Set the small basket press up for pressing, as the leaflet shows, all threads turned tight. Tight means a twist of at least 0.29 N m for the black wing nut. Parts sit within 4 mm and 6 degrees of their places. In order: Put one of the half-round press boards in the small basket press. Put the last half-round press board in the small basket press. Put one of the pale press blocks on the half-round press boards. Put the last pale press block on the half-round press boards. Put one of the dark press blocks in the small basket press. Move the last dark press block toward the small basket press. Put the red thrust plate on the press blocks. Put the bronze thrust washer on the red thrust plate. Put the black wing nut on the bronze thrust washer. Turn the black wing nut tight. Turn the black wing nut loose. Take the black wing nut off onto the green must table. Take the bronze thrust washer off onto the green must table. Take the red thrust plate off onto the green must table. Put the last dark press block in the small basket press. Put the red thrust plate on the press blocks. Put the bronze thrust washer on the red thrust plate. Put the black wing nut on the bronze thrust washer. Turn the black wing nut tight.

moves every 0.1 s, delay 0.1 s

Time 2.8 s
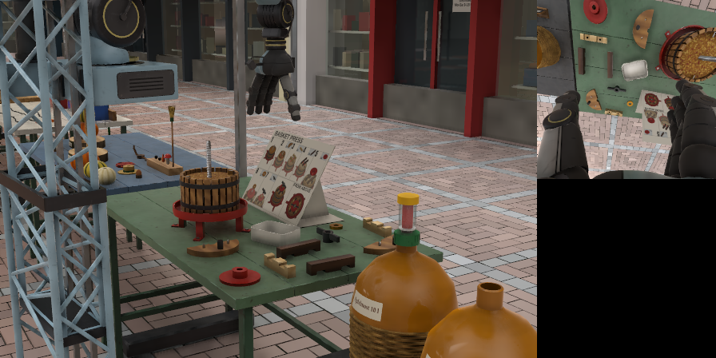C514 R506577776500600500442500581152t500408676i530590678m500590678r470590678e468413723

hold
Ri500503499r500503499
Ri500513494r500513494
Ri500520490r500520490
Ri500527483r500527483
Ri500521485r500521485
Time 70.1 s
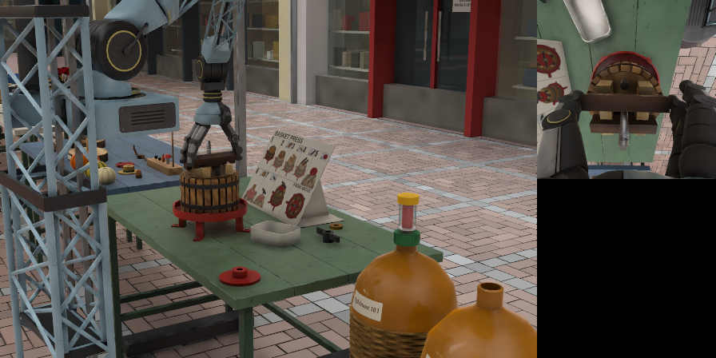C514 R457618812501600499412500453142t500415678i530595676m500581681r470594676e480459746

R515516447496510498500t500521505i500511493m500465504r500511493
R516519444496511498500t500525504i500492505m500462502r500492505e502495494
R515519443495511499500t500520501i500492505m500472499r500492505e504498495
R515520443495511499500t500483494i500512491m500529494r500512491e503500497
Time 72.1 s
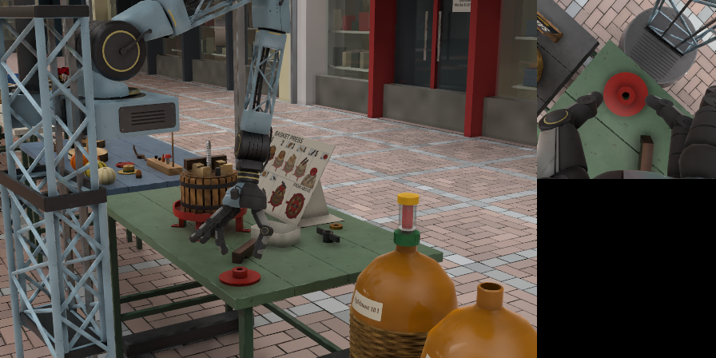C514 R480661710488594468407500536069t500450676i530625657m500542678r470624657e501482740

Rt500500499i500500499m500499500r500501500
R500500500t500502499m500502500
Rt500503500
R500499500i500503497
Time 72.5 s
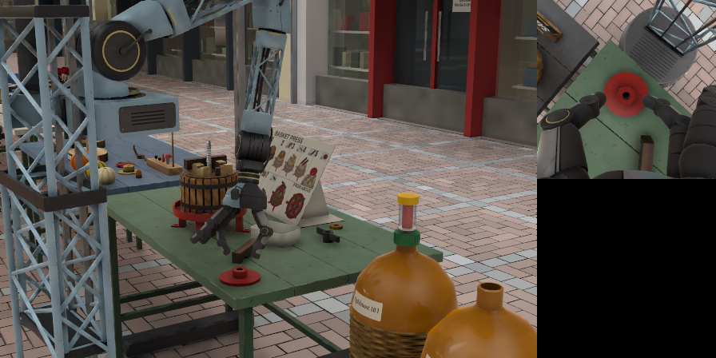C514 R480661710487594468407500536063t500453676i530621660m500540678r470624657e501482740

Ri500503497
R500499500i500503497
hold
Ri500503497
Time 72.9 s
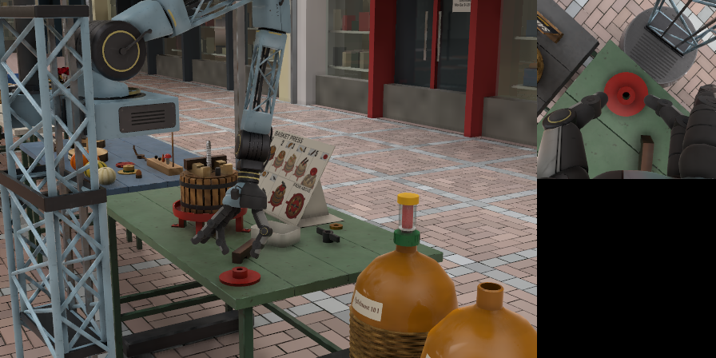C514 R480660710487594468407500536061t500456676i530619662m500541678r470625657e501481740

Ri500503497
R500503500i500503497
R500511500i500503497
R500519500t500503500i500508493m500498500
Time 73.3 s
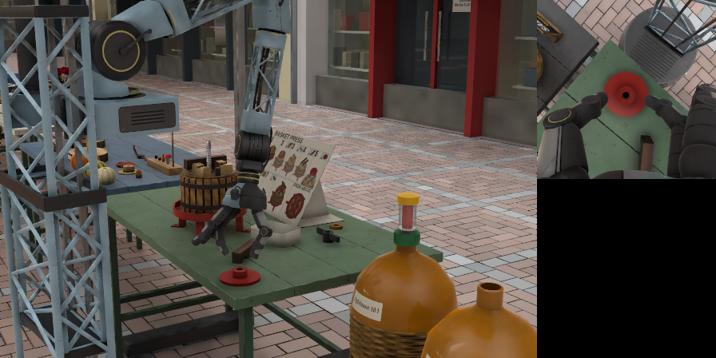C514 R480662710487594468407500536061t500456676i530616664m500541678r470625657e501483741

R499523500t500505500m500495500
R500523499t500505500
R500520500t500505500m500495500
R500515500t500505499i500503497m500493499r500499501
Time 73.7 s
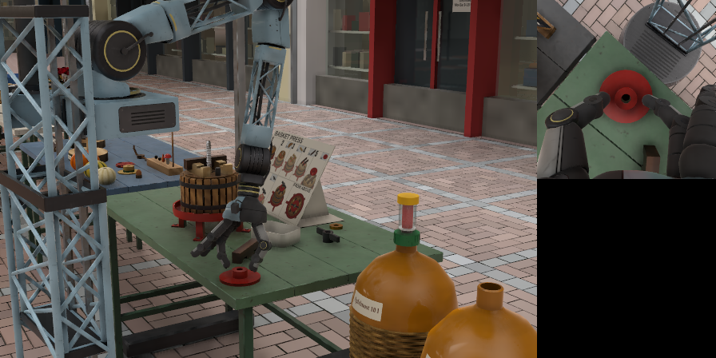C514 R480671710487594468407499536053t500460676i530621660m500537678r470625657e501491746

Rt500501500i500503497m500499500r500500501
R500501500t500503500m500496500
Rt500500501i500503497m500501501
Rt500502500i500504496m500498500
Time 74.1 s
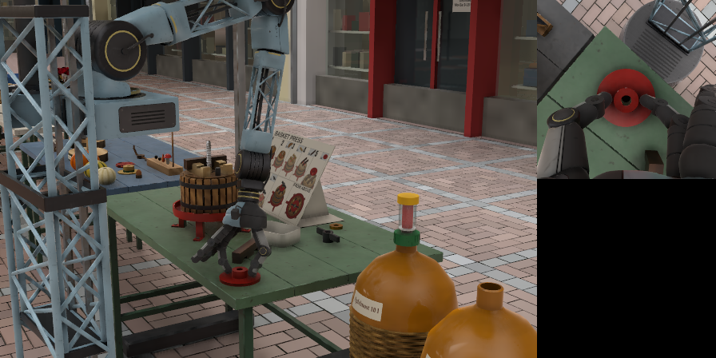C514 R480674710487594468407500536045t500464676i530620661m500533678r470623658e500496749

Rt500505500m500496500
Rm500495500r500502498
Rt500505500m500495500
Rt500505500m500495500
